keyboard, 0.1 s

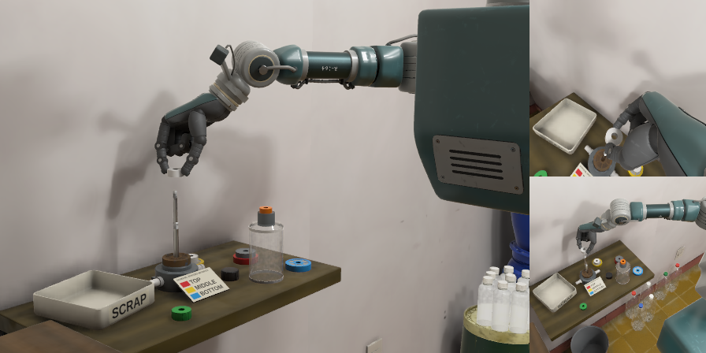R -150 204 1157, -17 92 -37, -93 -2 37, 12, tips 15 27 124, 15 65 125, 7 44 64, -10 41 57, -22 41 52. Base. Camera 412, 0 19 98, 100 0 0

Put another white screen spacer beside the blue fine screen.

> d19 w9 x12 middle 0 1 -2 little 0 1 -2
